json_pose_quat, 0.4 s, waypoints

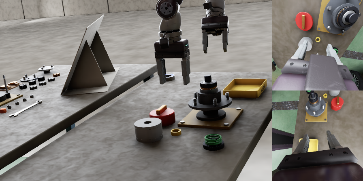R 387 -77 187, -3 64 -77, 100 4 0, 60. L 465 241 161, 1 1 -100, -99 16 -1, 68. Base. Camera 115 1550 520, 33 -90 -27, -94 -31 -12
{"right": {"position": [0.387, -0.077, 0.187], "rotation": [0.248, -0.650, -0.679, -0.234], "gripper": 0.060}, "left": {"position": [0.465, 0.241, 0.161], "rotation": [0.007, -0.650, 0.760, -0.002], "gripper": 0.068}, "base": [0.000, 0.000, 0.000]}

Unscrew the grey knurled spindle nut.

{"left": {"position": [0.408, 0.185, 0.175], "rotation": [0.003, -0.283, 0.959, -0.001]}}
